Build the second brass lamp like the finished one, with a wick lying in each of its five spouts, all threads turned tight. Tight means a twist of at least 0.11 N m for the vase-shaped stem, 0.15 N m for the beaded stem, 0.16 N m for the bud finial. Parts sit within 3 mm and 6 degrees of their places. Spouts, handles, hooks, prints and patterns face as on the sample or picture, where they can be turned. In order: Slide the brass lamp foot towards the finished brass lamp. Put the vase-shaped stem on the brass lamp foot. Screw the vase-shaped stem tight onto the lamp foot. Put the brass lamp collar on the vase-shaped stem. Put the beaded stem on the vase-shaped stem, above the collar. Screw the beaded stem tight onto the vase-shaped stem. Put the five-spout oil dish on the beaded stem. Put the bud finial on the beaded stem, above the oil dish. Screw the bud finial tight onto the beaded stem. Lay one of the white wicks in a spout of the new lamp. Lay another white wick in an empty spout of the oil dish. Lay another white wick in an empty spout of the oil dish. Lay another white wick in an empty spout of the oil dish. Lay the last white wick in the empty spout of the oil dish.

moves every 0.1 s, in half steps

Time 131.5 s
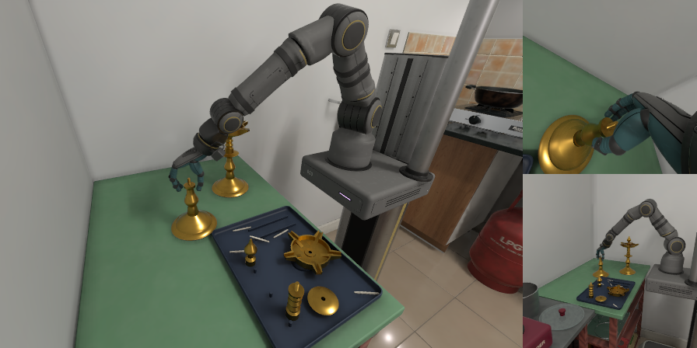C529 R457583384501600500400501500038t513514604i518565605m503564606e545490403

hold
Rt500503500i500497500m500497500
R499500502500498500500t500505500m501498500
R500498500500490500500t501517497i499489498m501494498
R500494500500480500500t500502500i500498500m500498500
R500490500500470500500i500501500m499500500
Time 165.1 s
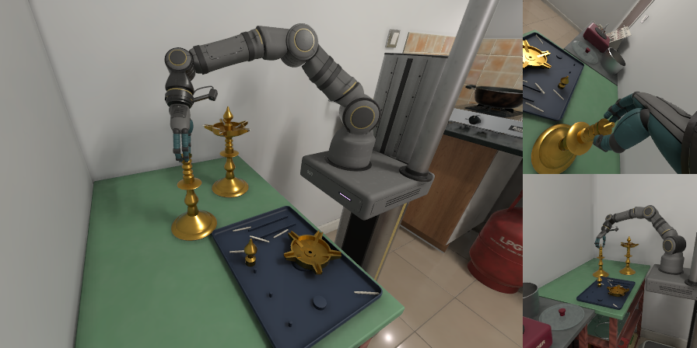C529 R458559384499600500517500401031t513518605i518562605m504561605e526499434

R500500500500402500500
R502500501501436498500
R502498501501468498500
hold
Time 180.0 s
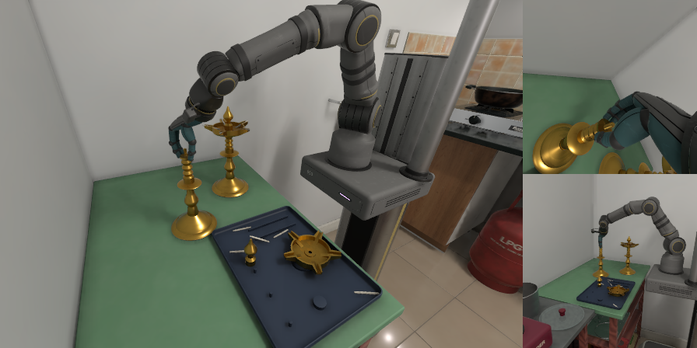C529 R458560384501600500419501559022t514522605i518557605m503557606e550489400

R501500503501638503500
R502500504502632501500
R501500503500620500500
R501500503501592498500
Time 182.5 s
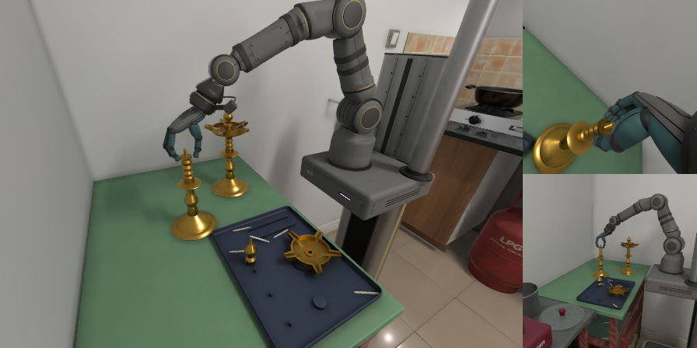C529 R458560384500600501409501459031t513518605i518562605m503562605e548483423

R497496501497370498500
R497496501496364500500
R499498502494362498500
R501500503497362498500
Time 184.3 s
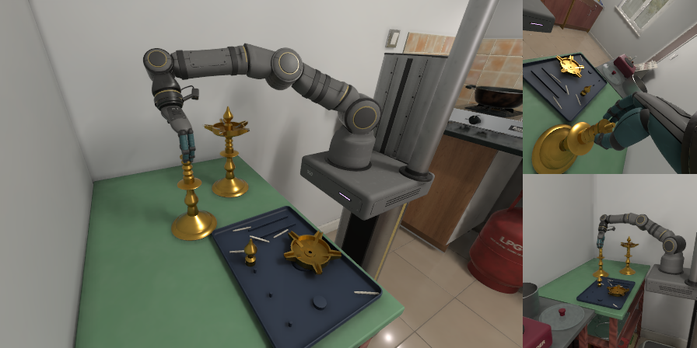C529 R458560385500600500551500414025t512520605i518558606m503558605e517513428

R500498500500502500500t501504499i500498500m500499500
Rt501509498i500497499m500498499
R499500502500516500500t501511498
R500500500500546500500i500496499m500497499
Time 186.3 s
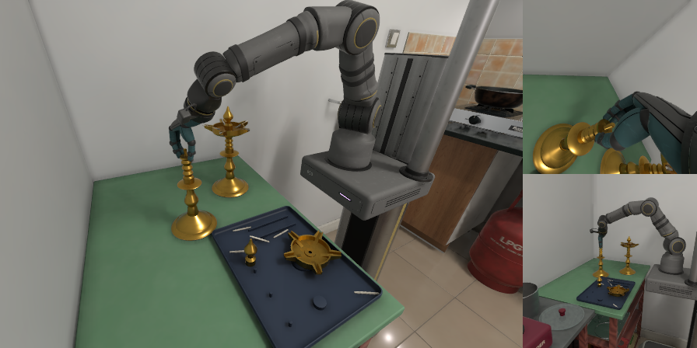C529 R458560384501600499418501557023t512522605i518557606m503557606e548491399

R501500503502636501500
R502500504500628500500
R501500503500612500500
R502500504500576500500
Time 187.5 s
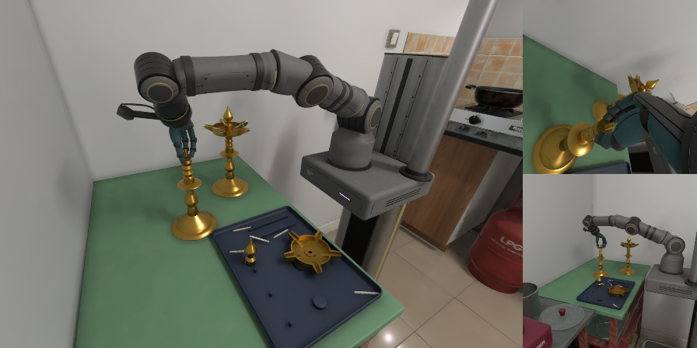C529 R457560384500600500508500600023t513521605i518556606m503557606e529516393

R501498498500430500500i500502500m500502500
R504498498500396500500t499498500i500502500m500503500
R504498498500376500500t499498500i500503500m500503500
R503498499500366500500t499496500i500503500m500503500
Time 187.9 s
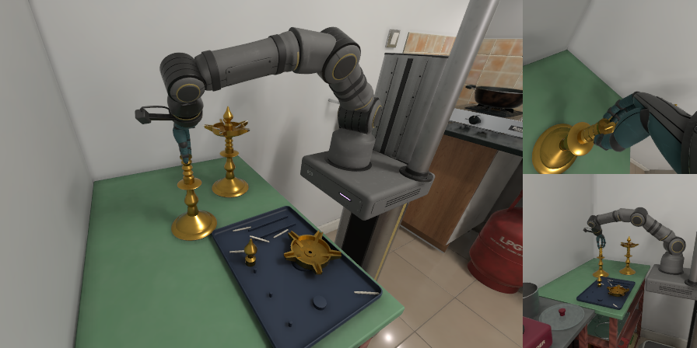C529 R457560384500600500468500595027t513519605i518559606m503559606e542500392

R501498498500362500500
R501498498500362500500t500499500
R501496498499364502500
R500496500499370502500
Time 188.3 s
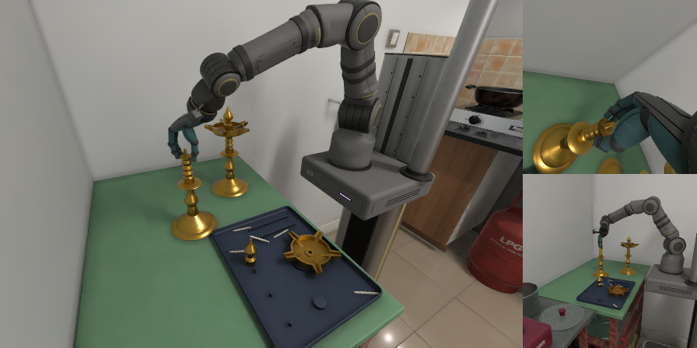C529 R458560384501600500406501533032t512517605i518561606m503562606e552486405

R499496502499380502500
R496496502499388502500
R496494502498392499500
R496494502498388499500
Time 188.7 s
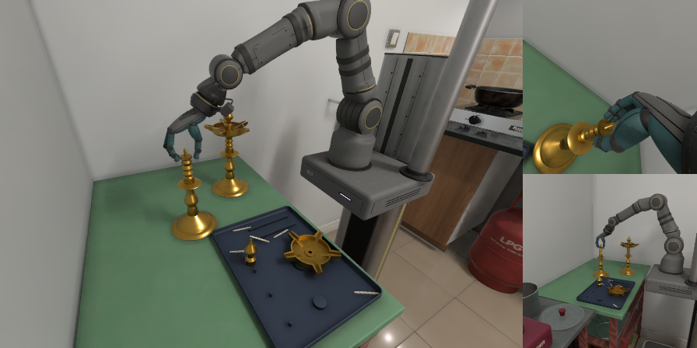C529 R458560384501600501406501466032t512517605i518561606m503562606e549482420

R497496501498380499500
R497498501496370500500
R499498502496364500500
R499498502494362498500
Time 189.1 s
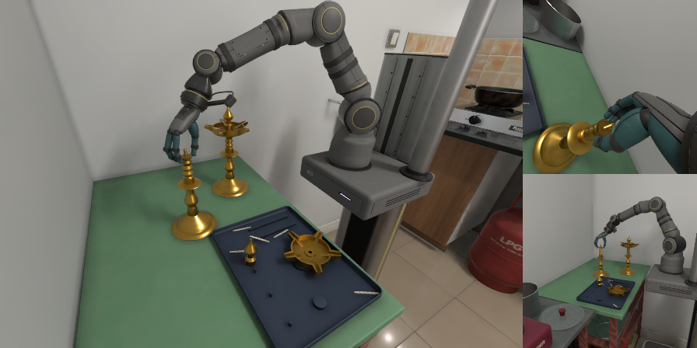C529 R458560384500600502452502412032t512517605i518561606m503562606e538488431

R501500503497362498500
R501502503497368498500
R499502502498380499500
R499502502498406499500
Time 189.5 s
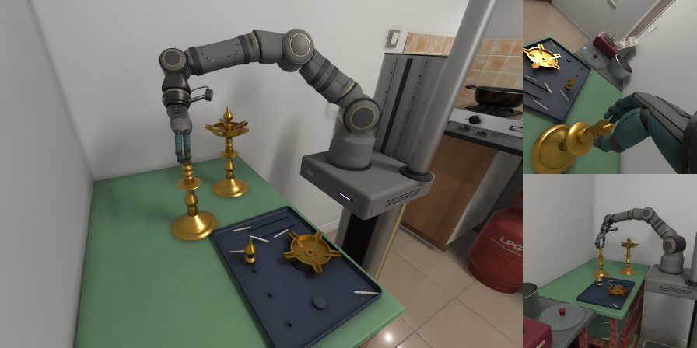C529 R458560384500600500528500404032t512517605i518561606m503562606e522504432

R502502501501442498500
R502500501
hold
R499498502500500500500
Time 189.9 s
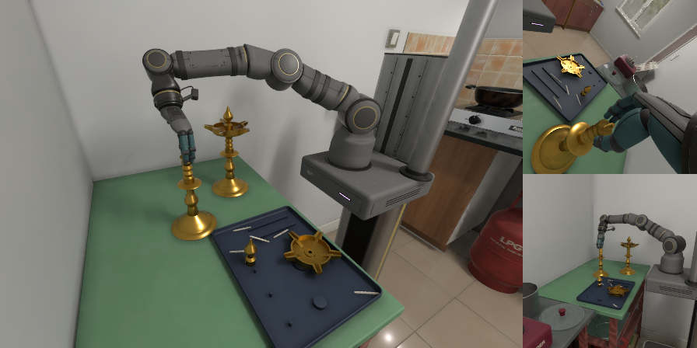C529 R458560384500600500552500415032t512517605i518561606m503562606e517514427

R499498502
Rt501508500i500493500m501494500
R500498500500502500500
Rt500507499i500493499m500494499
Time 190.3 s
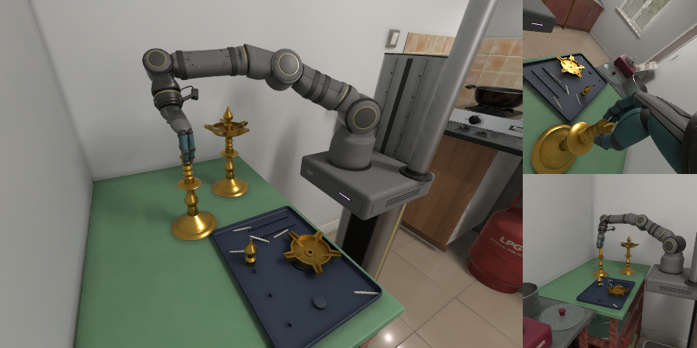C529 R458560384500600500552500414026t512520605i518558606m503559606e517514427

R500500500500504500500t500501499i500498499
Rt501507498i500495499
Rt501511497i499493498
R500498500500514500500t501511498
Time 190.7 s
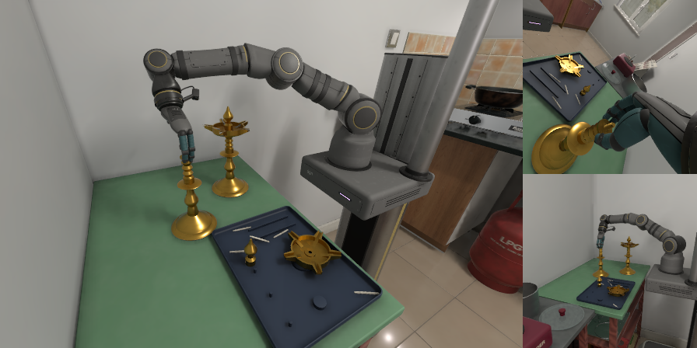C529 R458560384500600500550500413023t512520605i518556606m503556605e517513427

R500498500500542500500t501510498m501497499
R502498501500574500500
R502498501500602500500i500494499
R502498501500618500500
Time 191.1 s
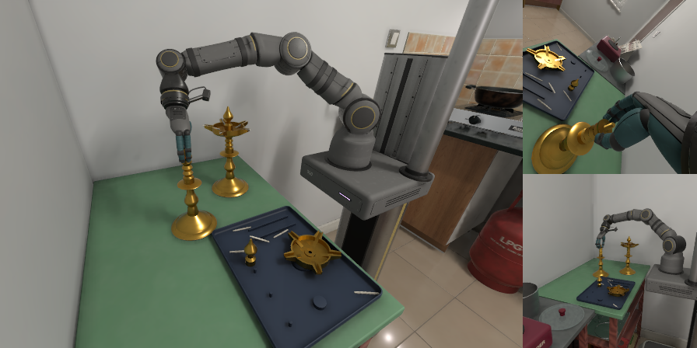C529 R458560384500600500518500402023t512521605i518556605m504556605e524502433

R500498500500628500500
R498498499500630500500
R497496501500630500500
R497496501500626500500
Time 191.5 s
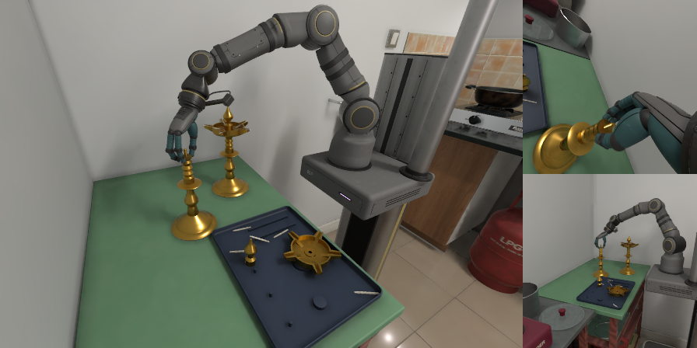C529 R458560384501600500446501416023t512521605i518556606m504557605e539487431

R497496501501620503500
R498496499501614503500
R498496499501610503500
R497496501500612500500
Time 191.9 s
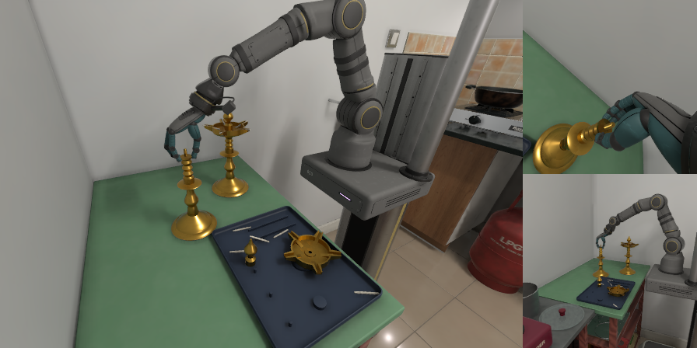C529 R458560384501600500408501462022t512522605i518557606m504557605e549482420

R497496501500618500500
R497496501502624501500
R497496501503628502500
R499498502505630503500
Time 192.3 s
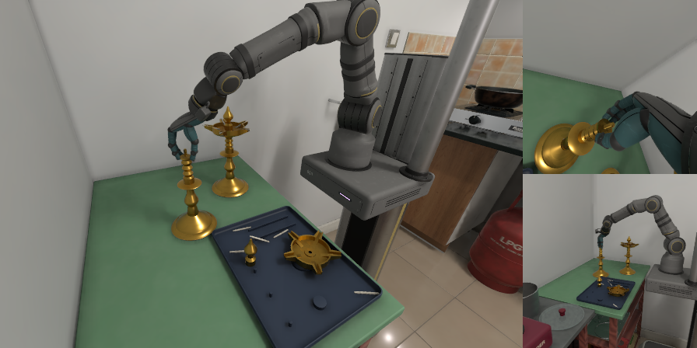C529 R458560384501600498408502538023t512522605i518556606m504557605e551486405

R500498500504630500500
R502498501503628499500
R501500503503618499500t505509498i499493498
R502500504500600500500
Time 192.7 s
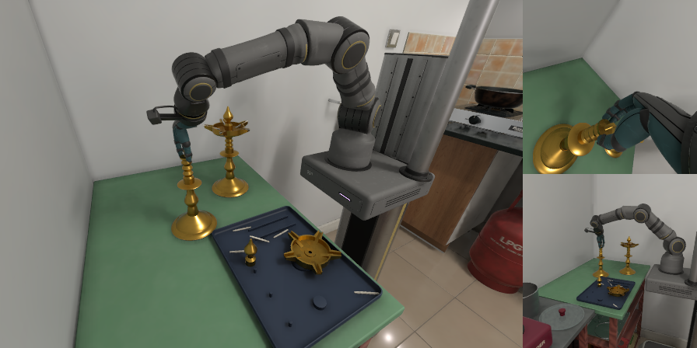C529 R457560384500600499451501587023t508522604i519556606m504557606e542500392

R503500502500564500500
R505500503500532500500
hold
hold
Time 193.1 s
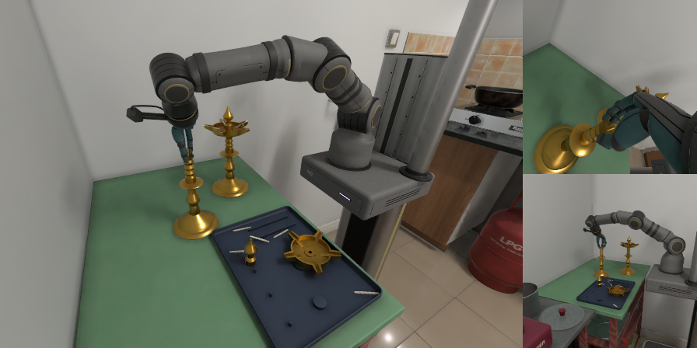C529 R457560385499600500486500599022t510522604i519555606m504559606e536508391

hold
Rt505505499i499496499m499496499
R502498497498494499500t501502500i500499500m500499500
R502500497498474499500t500499500i500501500m500501500
R502500497498448499500t500498500i500501500m500501500
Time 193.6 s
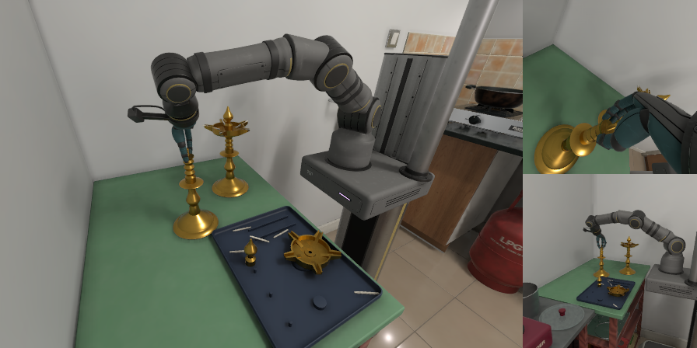C529 R457560385500600500482500598024t510522604i519556606m504561606e537507391

R504500498500420500500t500498500i500502500m500501500
R502498497500402500500t500497500i500502500m500502500
R501498498500402500500t500497500i500503500m501504500
R500498500500414500500t500497500
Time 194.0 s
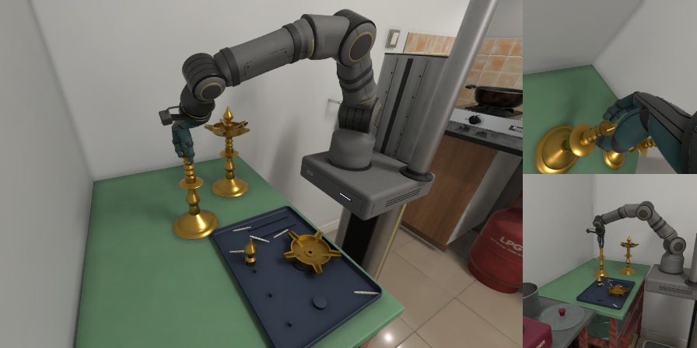C529 R458560384500600500432500574030t510519604i519560606m504564606e547494395

R500500500500442500500t501498500i500503500m500500499
R500500500t502499500i499501499m499498499
Rm499497499
Rt502500500
hold
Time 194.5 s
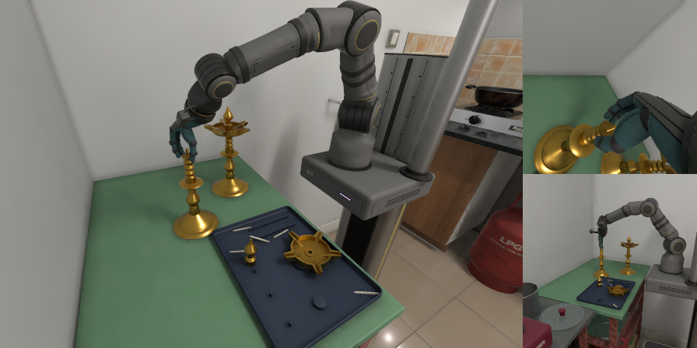C529 R458560384500600500420500559031t511518604i518561605m504562605e550490399

Rt501502500i500498500m500498500
R501500503t501504500i500496500m500495500
R501500506500502500500
Rt500504500i500496500m500495500
R501498506t500504500i500496500m500501500
R501498506500502500500t500499500i500496500
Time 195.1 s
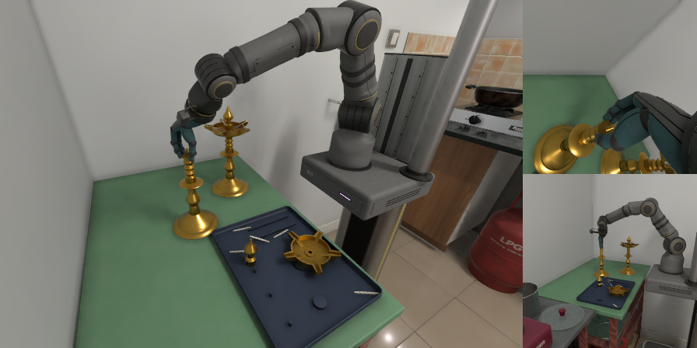C529 R458560385500600500420500560024t513521605i518556605m504558606e550489400

R501500506500504500500t500504499i500499500m500497499
Rt500512497i499494498m500494499
Rt501520494i499489496m500492498
R501500503500502500500t501523492i499487495m500492497
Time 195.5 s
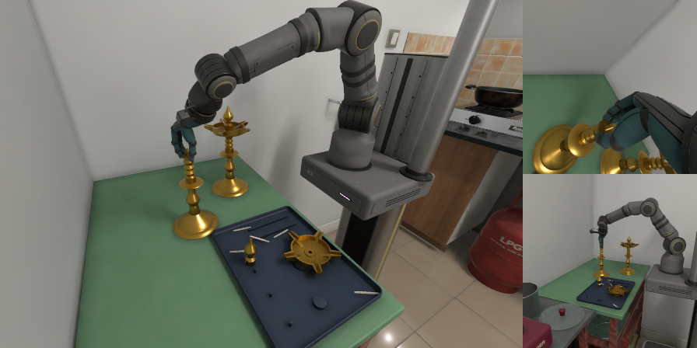C529 R458560385500600500421500561022t514522604i518556605m504557605e550490399

R501500503500510500500i499486495m500492497
R498500503500544500500
R498500503501576498500i499487496
R499500502501572498500m500491497
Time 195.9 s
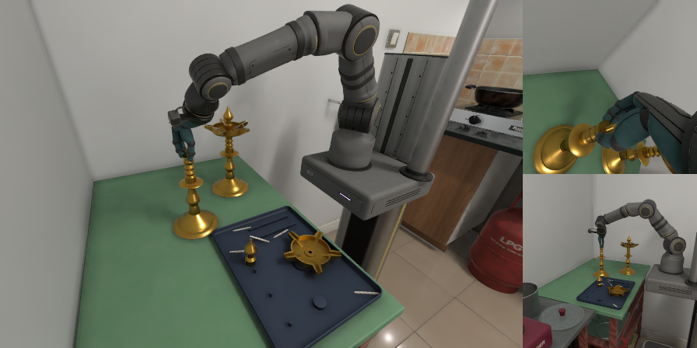C529 R458560385500600500434500575021t511523604i518554605m503558605e548493396

R502500501500544500500
R503500499
Rt508521493m501488496
hold
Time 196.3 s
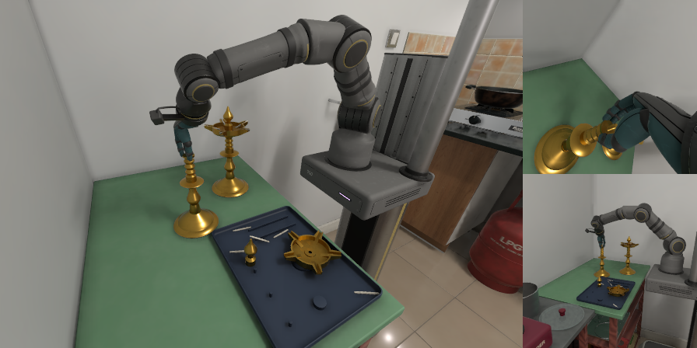C529 R458560385500600500450500586020t508524604i518554605m503559606e545497393

Rt509520494i499488496
Rt504510498i499494499m499494499
Rt499500500i499500500m499500500
R502500497498486499500t499499500i500501500m499501500
R504500498498464499500t500498500i500501500m500501500
R503498499498444499500t501498500i500501500m500502500
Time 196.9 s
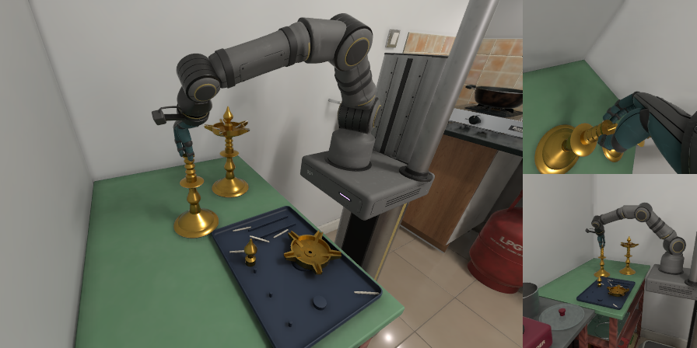C529 R458560385500600500444500583025t507522604i518557605m503562606e546496394

R503498499500434500500t501497500i500502500m500502500
R501498498500446500500m500502500
R500500500500466500500m500500499
Rt501498500i500501500m500499500
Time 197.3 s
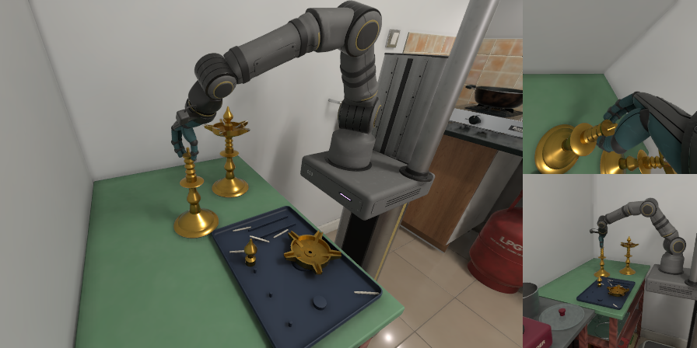C529 R458560385500600500420500560029t508520604i518559605m503563606e550489399

R499500502t503498501i500501500m500498500
Ri500501500
Rt503500500i500499500m500498499
R501498503500502500500t502506500i500495500m500494499
R501500506m500499499
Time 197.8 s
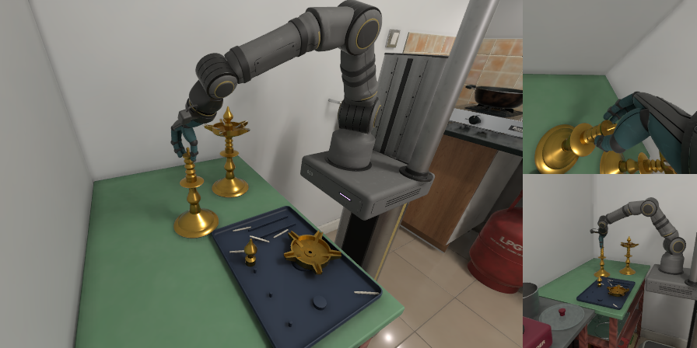C529 R458560385500600500420500559028t512519604i518558605m503561606e550489400

R500500507500502500500i500495500
R501500510500502500500t501504500i499500500
Rt501505499i499495499m500497500
R500500507500504500500t501516495i499488496m500494499
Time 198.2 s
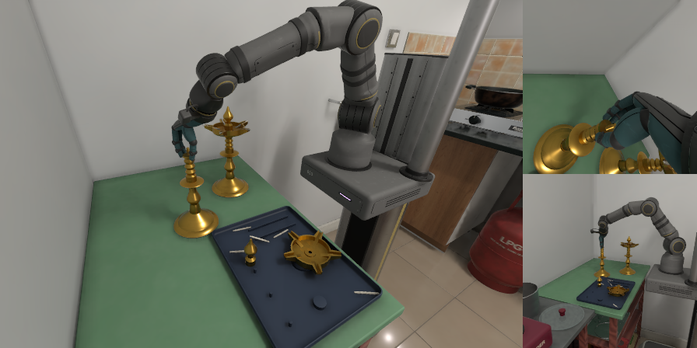C529 R458560386500600500420500560023t513522605i518556606m503560605e551489400

Rt502526489i499482493m500491497
R501500506500504500500t502527489i499481493m501491497
Rt502527489i499481493m501490497
hold
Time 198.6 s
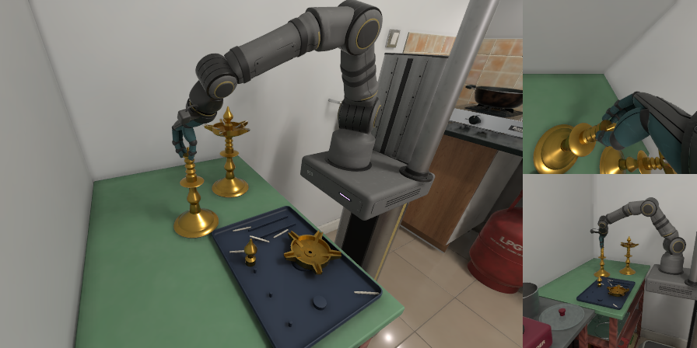C529 R458560386500600500421500561019t514525604i519554605m503558605e550489400

R500500507500504500500i498482493
hold
R500500504501528498500
R498500503501566498500
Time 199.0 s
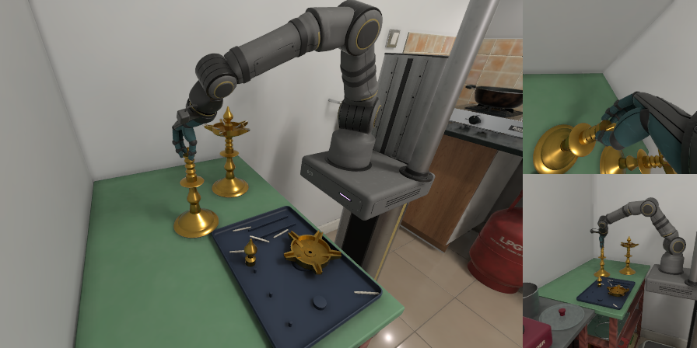C529 R458560386500600500423500564019t514524604i520553605m504558605e550490399

R498500503501578498500
R499502502500556500500
hold
R504500498t507526489m500487495
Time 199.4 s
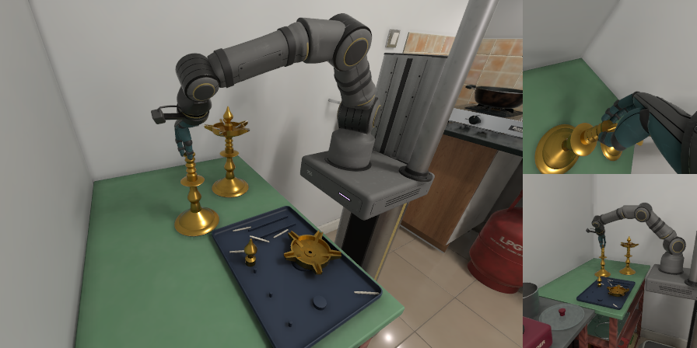C529 R458560387500600500450500586018t509526604i520553605m504560605e545497394

hold
Rt508524490i497484494m500488496
Rt504512497i498492498m500494499
Rt500499500i501500500m500500501
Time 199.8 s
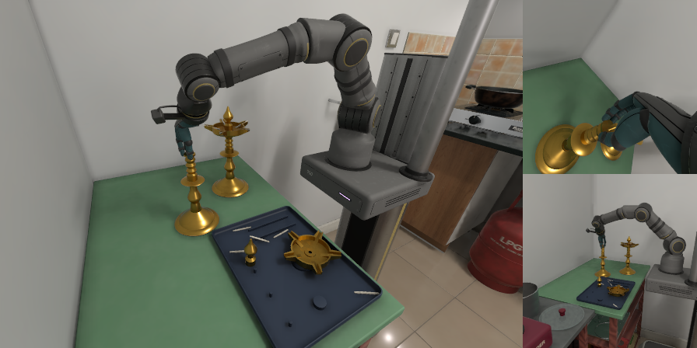C529 R458560387500600500450500586020t509525604i519554605m504561606e545497394

R504500498500486500500i501500500m500501500
R504500498500464500500t500498500i500501500m500501500
R504500498500444500500t500498500i500501499m500501499
R503498499498434499500t500497500i500502499m500503500
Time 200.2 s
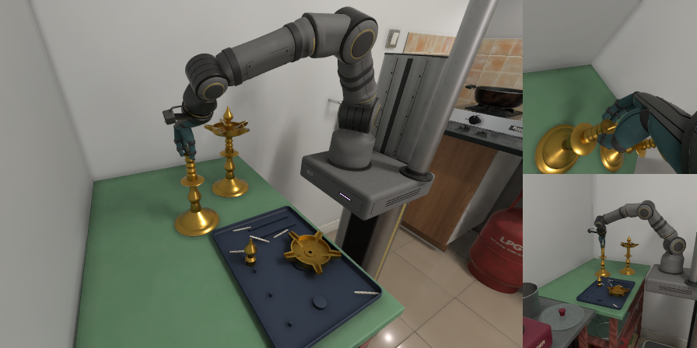C529 R458560387500600500433500574025t509523604i520557605m504563606e548493396

R503498499498446499500t502494500i499504499m500504499
R500498500500466500500t503495501i499505500
Ri498503501m500500499
Rt502499500m500497500
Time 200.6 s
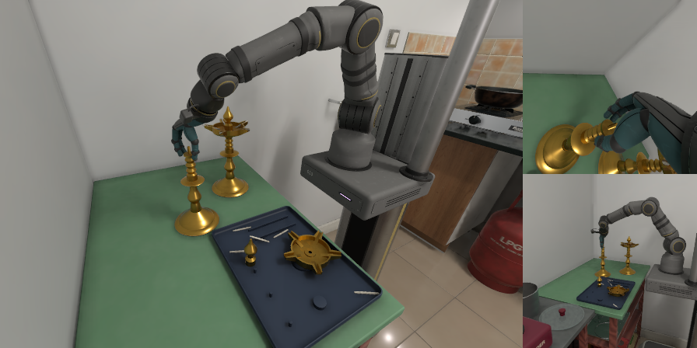C529 R459560386500600500419500559034t511518605i519562605m504566605e551489400

R499500502m500496500
Rt501502500i499498500m500498501
R500500504t501505500i500493499m500496500
R498500506500502500500t501504500m500495500
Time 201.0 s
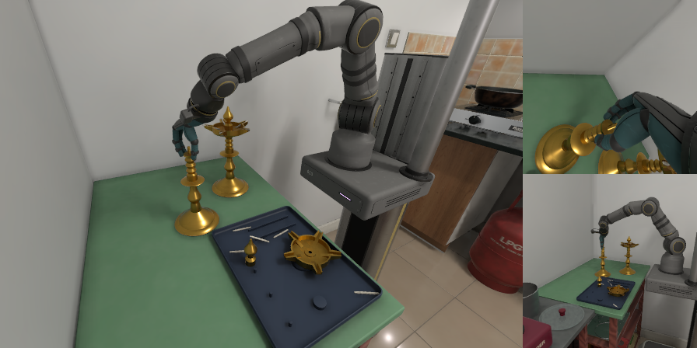C529 R458560387500600500420500559027t512521604i518558605m504562605e551489400

R499500509t501504500i500494500m500499500
R498500511498504499500t500504500i500501500m500501500
hold
Rt500506498i499494498m500496499
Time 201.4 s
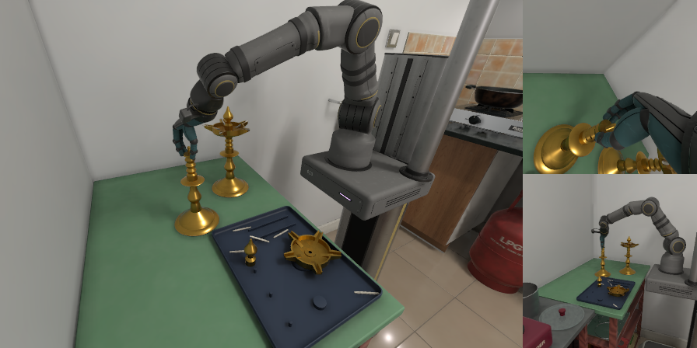C529 R458560387500600500420500561025t513522605i518557605m504562605e551489401

R500500504500502500500t501519494i499486496m500492498
Rt502529488i499479493m500489497
R500498504500504500500t502530487m500491497
Rt502530486i498480492m500490497
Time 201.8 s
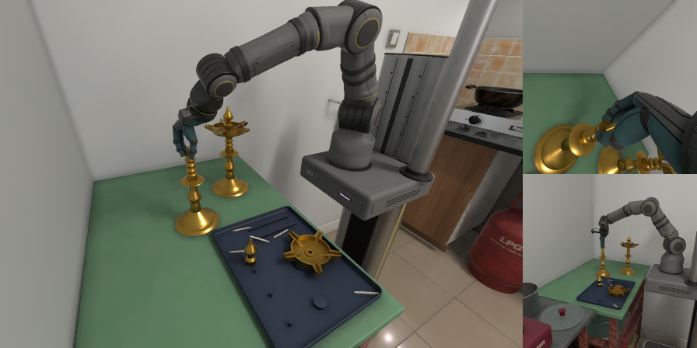C529 R458560387500600499421500562019t514525604i519554605m503558605e551489400

R500498504500504500500
R500500504t502529487i499480492
R500500504500528500500
R500500504500566500500
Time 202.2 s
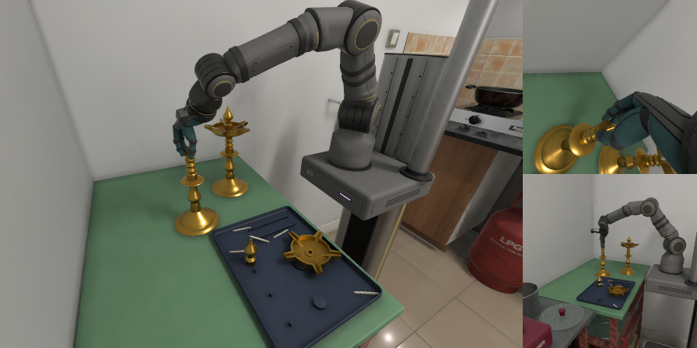C529 R458560388500600499426500568018t514525604i519553605m503558605e550489400

R500500504501578498500
R498500503501556498500
R501500503
Rt507528487m501487495
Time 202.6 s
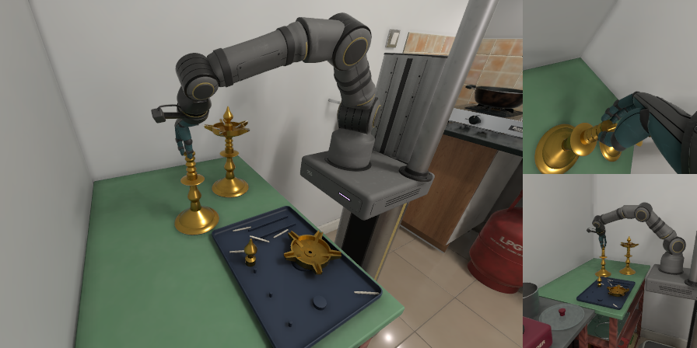C529 R457560388500600500450500586018t510526604i520552605m503560605e545496394

hold
Rt508527488i497483493m500488496
R503500499t504514496i498492497m499494498
Rt499500500i499500500m499500500
R503500499500486500500t500499500i500501500m500501500
R506500499500464500500t500498500m500501500
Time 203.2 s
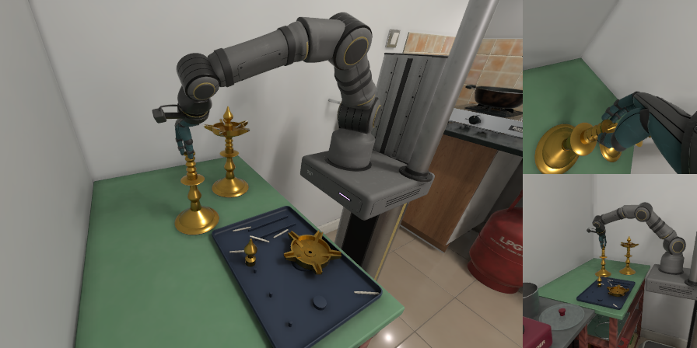C529 R458560388500600500447500585022t509524604i520556605m504562605e545496394

R506500499500444500500t500498500i500501500m500501500
R504498500500434500500t500497500i500502500m500503500
R503498499500444500500t501494500i499504500m500504500
Rt502495501i498504500
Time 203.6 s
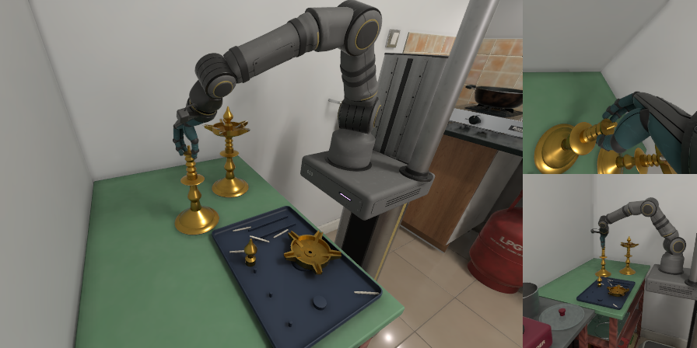C529 R458560388500600500421500562030t510520604i520560606m504566605e550489400

Ri498504500m500500499
Rt502499500i498501500m500497500
Rm500496500
Rt501502500i499499500m500499501
R498500503t501505500i500494500m500496500
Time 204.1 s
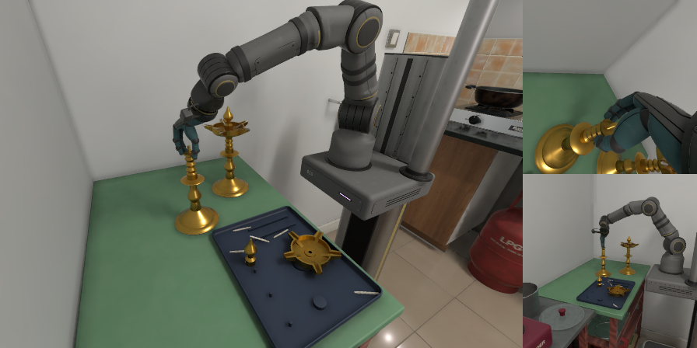C529 R458560388500600500420500560032t512518604i518561606m504563605e551488401

R498500506m500495500
R497500508t500504500i500494500m500494500
R500500507498502499500t500504500i500500499m500501500
R498500506t500500499i500497499m500499499
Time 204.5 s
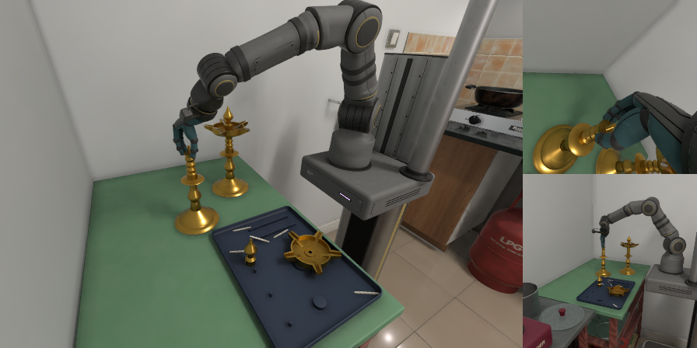C529 R458560389500600500420500560024t513522605i518557606m504560606e551488401

R500500504500504500500t501513496i499490497m500495498
Rt502524491i499482494m500490497
Rt503531487i499479492m500489496
R501498503500502500500
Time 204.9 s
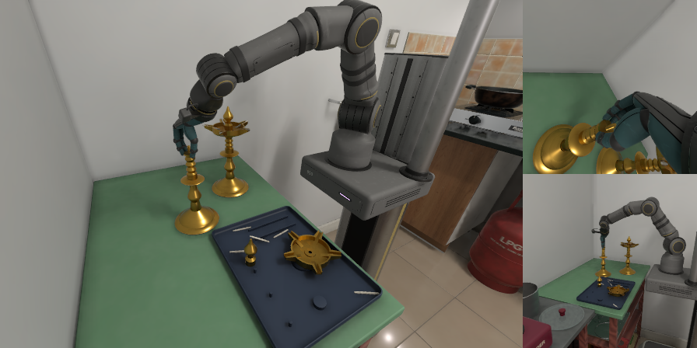C529 R458560389500600500421500561021t513523604i518555605m504558605e551489401

hold
R500500504500504500500
hold
R500500504500528500500
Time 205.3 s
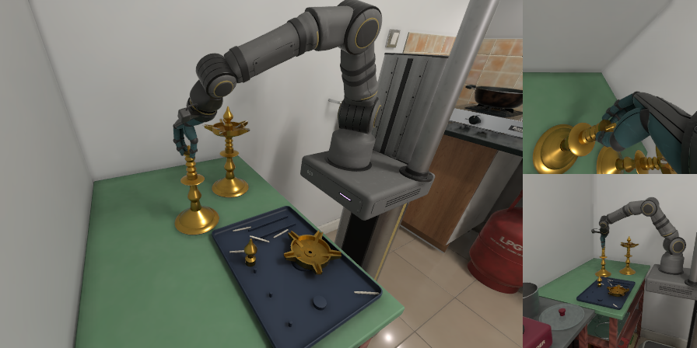C529 R458560389500600500422500563020t513524604i519555605m503558605e550489400

R498500503500566500500
R498500503500578500500
R499500502500556500500
hold
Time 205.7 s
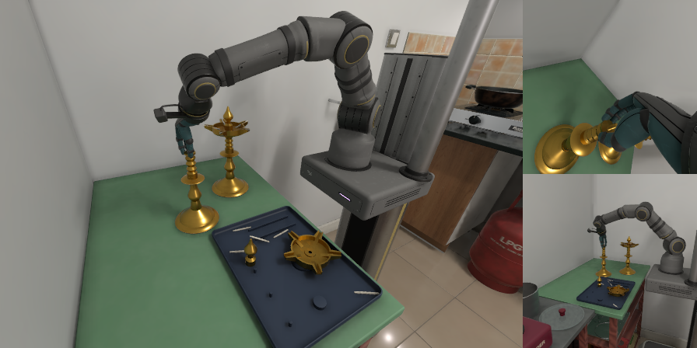C529 R457560389500600500449500586019t509525603i519553605m503560605e545495395

Rt508527488m500487496
R503500499
Rt509526489i497483493
Rt504513496i498492497m500494498
Rt499500500i501500500m501500500
R503500499500486500500t500499500i501500500m500501500
R504500500500464500500t500498500i501500500m500501500
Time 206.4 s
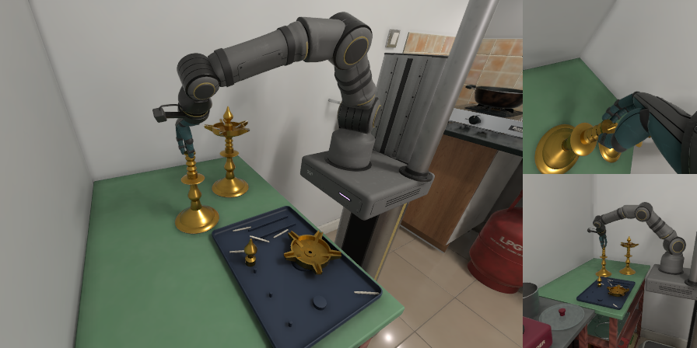C529 R457560389500600500449500586023t508523604i520556605m504562605e545496395

R504498500500444500500t501498500i500501500m500501500
R504498500498434499500t501497500i500502500m500503500
R503498499500446500500i500502500
R500500500500466500500t500498500i500501499m500501500
